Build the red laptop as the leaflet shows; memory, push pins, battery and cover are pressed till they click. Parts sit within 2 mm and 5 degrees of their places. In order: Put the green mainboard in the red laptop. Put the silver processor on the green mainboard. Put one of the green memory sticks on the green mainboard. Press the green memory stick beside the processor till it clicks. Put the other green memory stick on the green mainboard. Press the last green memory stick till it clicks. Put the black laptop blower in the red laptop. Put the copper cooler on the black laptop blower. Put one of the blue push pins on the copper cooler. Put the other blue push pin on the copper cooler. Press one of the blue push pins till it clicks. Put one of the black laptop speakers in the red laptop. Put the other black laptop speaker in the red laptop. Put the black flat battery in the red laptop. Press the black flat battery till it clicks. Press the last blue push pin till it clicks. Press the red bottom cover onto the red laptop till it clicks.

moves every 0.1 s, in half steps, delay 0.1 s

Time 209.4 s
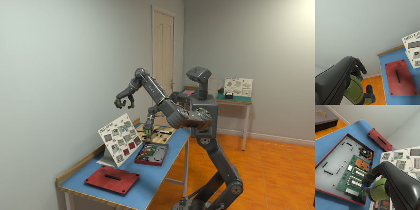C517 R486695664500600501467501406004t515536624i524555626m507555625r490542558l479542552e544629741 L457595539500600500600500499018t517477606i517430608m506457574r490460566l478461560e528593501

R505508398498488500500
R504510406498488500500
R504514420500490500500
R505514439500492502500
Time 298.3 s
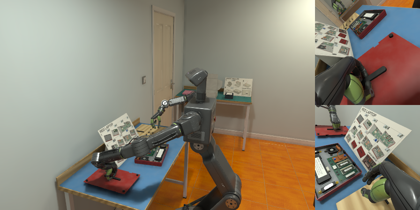C517 R499685695511593464405500470014t515533624i524562626m507562625r490540566l479539560e589625728 L429716552500600500463500407003t518467606i518442608m507456568r491460560l479460554e481638512

Lm500500497r500499497l500500498
hold
Lm500500497l500499498
hold
Lm500499498r499499499
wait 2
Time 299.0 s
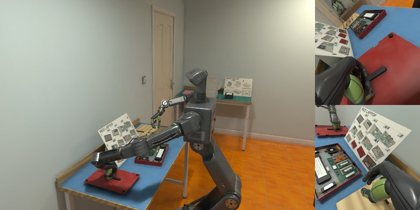C517 R499685695511593464405500470014t515533624i524562626m507562625r490540566l479539560e589625728 L429716552500600500463500407003t518467606i518442608m507455563r490458556l479459551e481638512

Rt504501500i500504501m500501500 Lr500498499l500499500
Rt527513497i502526501m500512504r500499504l500500501
Rt545531485i503555492m500544504r498509534l499501516
Rt545547469i502565480m499572491r493550554l493522540
Rt522554457i501555471m498571478r493595534l483565536
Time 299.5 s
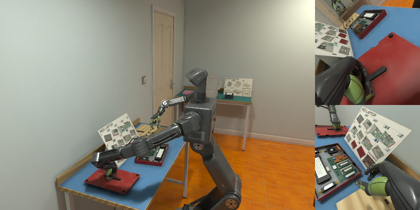C517 R499685695511593464405500470034t559558612i527612620m507603630r489548600l478540578e589625728 L429716552500600500463500407003t518467606i518442608m507455563r490457556l478458551e481638512

Rt498545462r494596498l481581509
Rt491526477i500513488m498518486
Rt494509493i498500500m499504497
Rt498493506i493480518m499479513r500496503l500505496
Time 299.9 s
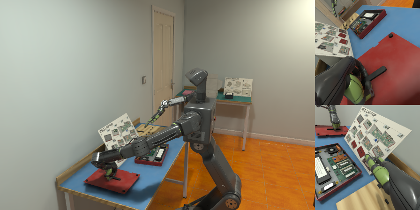C517 R499685695511593464405500470028t560602575i527641599m504648608r482643600l459620588e589625728 L429716552500600500463500407003t518467606i518442608m507455563r490457556l478458551e481638512

Rt494479513i490447529m499432516r502455521l503480513
Rt481465512i493419523m501403484r505411504l511438512
Rt467458502i497427509m502421456r507410466l517421483
Rt465457495i500460499m502462455r506444447l514441461
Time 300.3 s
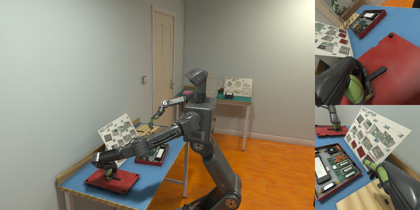C517 R499685695511593464405500470000t555589587i516568629m505551601r487557606l468561600e589625728 L429716552500600500463500407003t518467606i518442608m507455563r490457556l478458551e481638512

Rt469458495i500485497m501492477
Rt472459492i499494498
Rt472458490m500499498r500499496l501500494
Rt473458490i498496499m500499498l500501496
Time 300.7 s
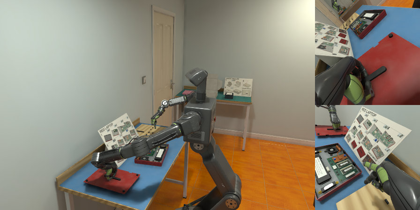C517 R499685695511593464405500470000t552587590i515559627m506543578r490540567l478538563e589625728 L429716552500600500463500407003t518467606i518442608m507455563r490457556l478458551e481638512

Rm500500498r500500499e498514498
Rt485458485e500522498
Rt490466495i498497499m500500499e504524497
Rt496490498m500501498e499528496
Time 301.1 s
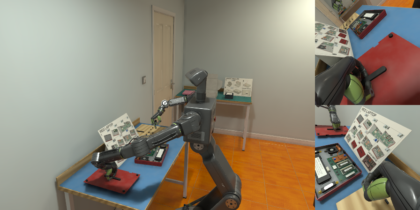C517 R499685695511593464405500470000t529552582i516555627m506543576r490540566l478539560e590627728 L429716552500600500463500407003t518467606i518442608m507455563r490457556l478458551e481638512

Rt497494498e499528496
Ri499495498e501526496
Rt498497499e499530494
Rt497500500i500496499e499534492
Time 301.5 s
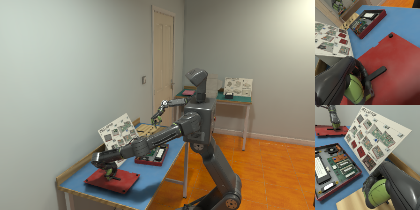C517 R499685695511593464405499470000t525543580i517550625m506544574r490540566l478539560e591634727 L429716552500600500463500407003t518467606i518442608m507455563r490457556l478458551e481638512

R502500500500500498500i500497499e499536492
Rt497501500e499534492
Ri500499500e497536490
R500496498e496542486
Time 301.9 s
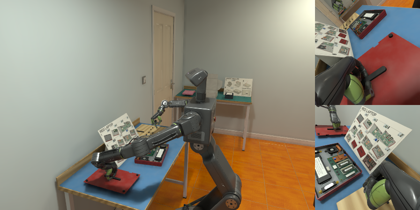C517 R499685695512593464405500470000t522544580i517547624m506544574r490540566l478539560e591641725 L429716552500600500463500407003t518467606i518442608m507455563r490457556l478458551e481638512

Re496546484
Re493550481
Re493552479
R502498498e488554475
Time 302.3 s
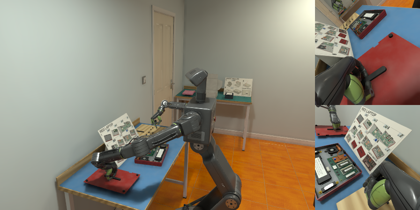C517 R499685695511593464405500470000t521544580i517548625m506544574r490540566l478539560e590652721 L429716552500600500463500407003t518467606i518442608m507455563r490457556l478458551e481638512

Re486556472
Re481558466
R493502483504500501500
R484506462507498503500e477528481
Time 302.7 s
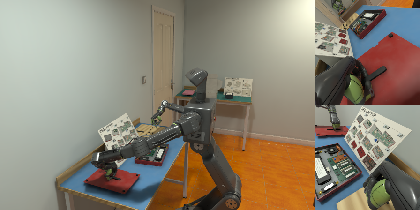C517 R498685694511593465405500470000t521544580i517548625m506544574r490540566l478539560e587662715 L429716552500600500463500407003t518467606i518442608m507455563r490457556l478458551e481638512

R475506441511496504500e452560453
R467508428513496504500e428596412
R464510421515498504500e422592397
R463510417515498504500e431566403
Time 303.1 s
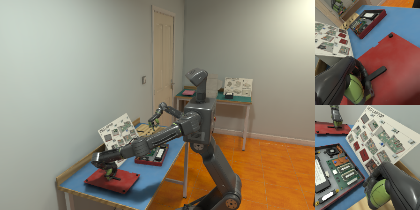C517 R491688680509596473405500468000t521544580i517548625m506544574r490540566l478539560e575678700 L429716552500600500463500407003t518467606i518442608m507455563r490457556l478458551e481638512

R463510417515496506500e439544416
R461512417515496506500e448532423
R461514417515496506500e453524428
R461514419515496506500e460518433
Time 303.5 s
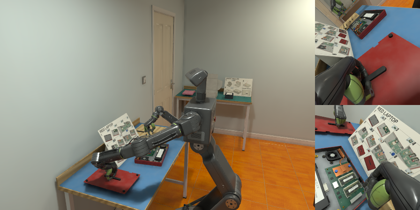C517 R484690665506598482406500466000t521544580i517548625m506544574r490540566l478539560e565685687 L429716552500600500463500407003t518467606i518442608m507455563r490457556l478458551e481638512

R464522421515496506500e469516440
R466532424515498506500e478514447
R469538432513498506500e487512453
R475540441511498506500
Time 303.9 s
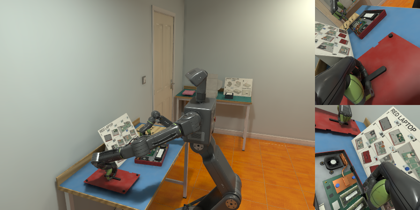C517 R474697647502600495407500463000t521544580i517548625m506544574r490540566l478539560e558689671 L429716552500600500463500407003t518467606i518442608m507455563r490457556l478458551e481638512

R481536454509498505500
R487526466
R493514481502498502500
hold
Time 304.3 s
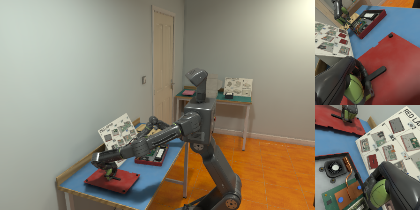C517 R471703639500600499407500462000t521544580i517548625m506544574r490540566l478539560e557690666 L429716552500600500463500407003t518467606i518442608m507455563r490457556l478458551e481638512

hold
R502498502
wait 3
R502498502
hold
hold
R503506504
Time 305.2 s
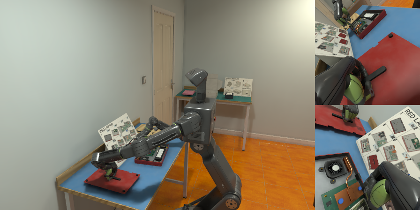C517 R471703639500600499408500462000t521544580i517548625m506544574r490540566l478539560e557690667 L429716552500600500463500407003t518467606i518442608m507455563r490457556l478458551e481638512

R505516505500502500500
R505520505
R505518505
R503514504
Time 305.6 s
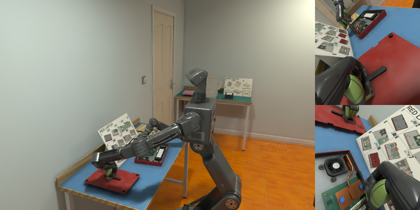C517 R471707640500600499407500463000t521544580i517548625m506544574r490540566l478539560e559691667 L429716552500600500463500407003t518467606i518442608m507455563r490457556l478458551e481638512

R502510502
R502508502
R502508502
hold
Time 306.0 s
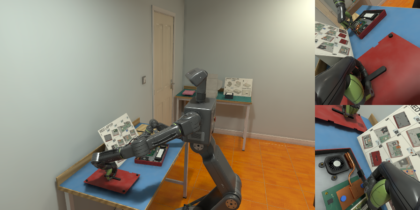C517 R471709640500600499407500463000t521544580i517547624m506544574r490540566l478539560e560691666 L429716552500600500463500407003t518467606i518442608m507455563r490457556l478458551e481638512

R502502500502500500500
hold
hold
R504508501i500502501 Lt500493496
